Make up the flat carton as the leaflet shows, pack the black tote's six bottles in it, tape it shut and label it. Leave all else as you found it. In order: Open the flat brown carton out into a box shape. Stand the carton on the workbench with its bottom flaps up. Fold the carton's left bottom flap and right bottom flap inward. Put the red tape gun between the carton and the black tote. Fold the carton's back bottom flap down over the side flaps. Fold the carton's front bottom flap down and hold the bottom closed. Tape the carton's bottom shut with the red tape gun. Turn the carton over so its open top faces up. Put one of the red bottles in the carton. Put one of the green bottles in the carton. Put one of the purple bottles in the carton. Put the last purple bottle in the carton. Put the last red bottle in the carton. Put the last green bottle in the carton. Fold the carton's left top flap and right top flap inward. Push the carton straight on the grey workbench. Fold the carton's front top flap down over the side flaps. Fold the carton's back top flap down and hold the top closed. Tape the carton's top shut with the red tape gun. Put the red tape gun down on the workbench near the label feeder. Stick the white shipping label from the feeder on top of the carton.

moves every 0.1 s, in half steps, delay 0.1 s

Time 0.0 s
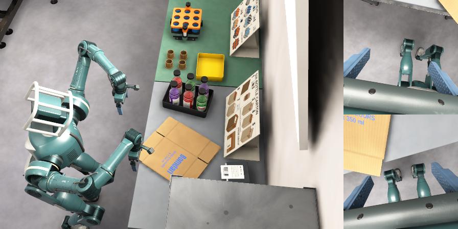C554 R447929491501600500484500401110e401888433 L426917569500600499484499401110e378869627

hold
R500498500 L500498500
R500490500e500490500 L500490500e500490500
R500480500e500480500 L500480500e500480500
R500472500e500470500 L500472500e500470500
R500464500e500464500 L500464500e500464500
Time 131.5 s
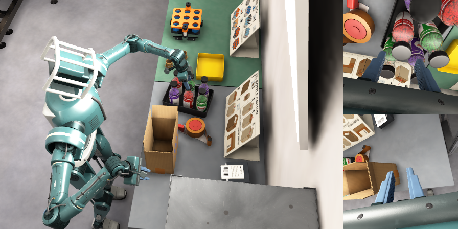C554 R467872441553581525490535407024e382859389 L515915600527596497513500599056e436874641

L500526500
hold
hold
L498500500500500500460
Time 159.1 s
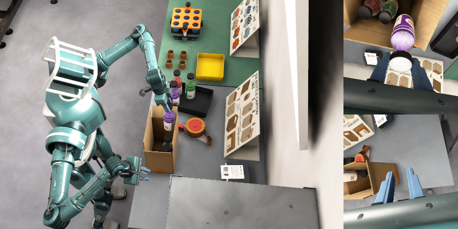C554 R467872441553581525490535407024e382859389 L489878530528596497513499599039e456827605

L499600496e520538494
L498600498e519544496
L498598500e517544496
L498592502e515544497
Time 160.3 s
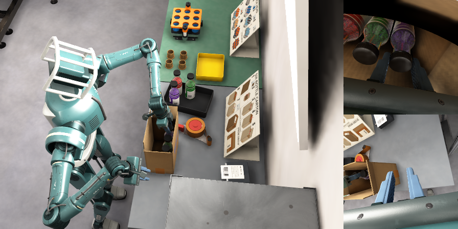C554 R467872441553581525490535407024e381859389 L489918530527596499512498599039e463845602

hold
L500502500500500500510
L500502500500500500506
hold
hold
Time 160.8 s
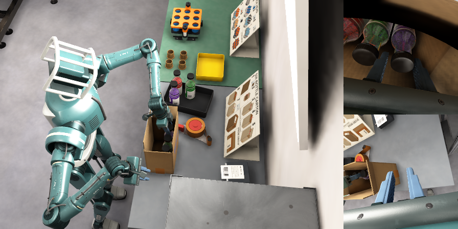C554 R467872441553581525490535407024e381859389 L489918530527596499512498599045e463845602

L500484500
L500458500
L500428498
L500408498
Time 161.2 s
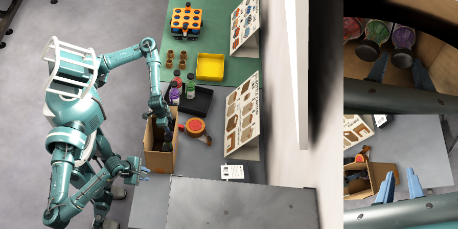C554 R467872441553581525490535407024e381859389 L489912530527596499513498599045e462841603

L500398498500498500511e483448502
L498394500500494500500e481444502
L494412509496476499500e483456504
L487450524492450500500e485474513
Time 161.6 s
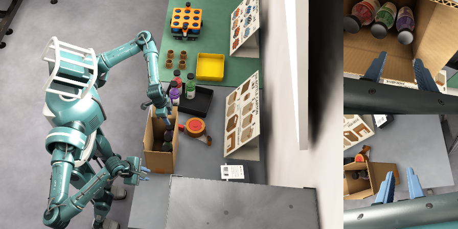C554 R467872441553581525490535407024e381858389 L489890530528596499508499600056e458830604

L484482535489434502500e485484519
L485494540487430501500e484488525
L486500544487430501500
L489500549489430502500
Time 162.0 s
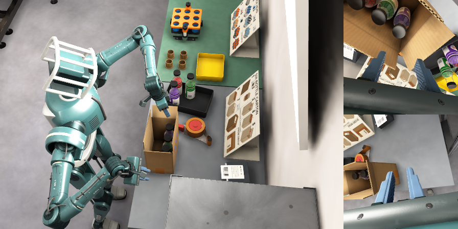C554 R467872441553581525490535407024e382859389 L485885537526596504461507592056e455828610

L491502551489430502500
L493502552488430499500
L492502554488430499500e477500538
L496502556489430502500e475498539
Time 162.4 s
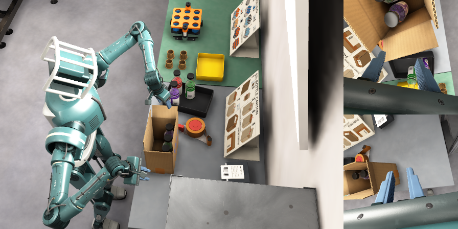C554 R467872441553581525490535407024e382859389 L483886549523597508420514558056e451828618

L497504559487430501500
L501506560487430501500
L503508560489430502500
L504510562489430502500
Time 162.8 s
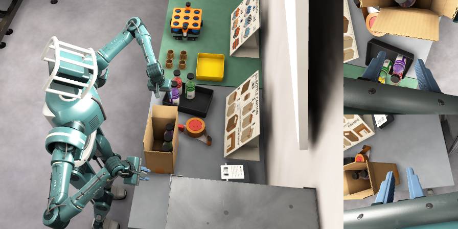C554 R467872441553581525490535407024e382859389 L483887562517598509402516508056e445831628

L506512565488430499500e466514544
L509514568488430499500
L511516568487430501500
L515520571489430502500
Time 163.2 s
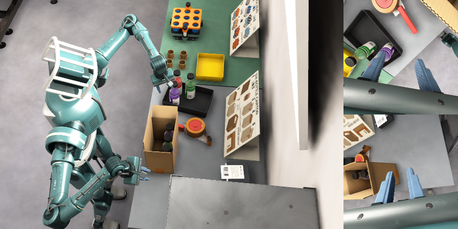C554 R467872441553581525490535407024e381859389 L485889576512599507412514455056e438835637

L519522572489432502500
L521526572488430499500e466524531
L522528575488430499500e467522527
L526530576488432499500e472522523
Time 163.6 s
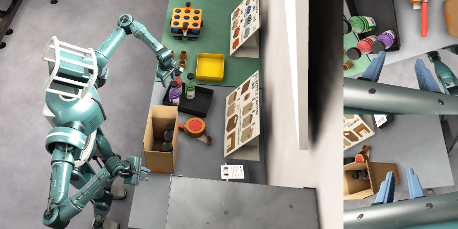C554 R467872441553581525490535407024e382859389 L489895592508600503447507415056e430841644

L524530567489442502500
L519526551494454501500
L513516532496472499500
L505506513498488500500
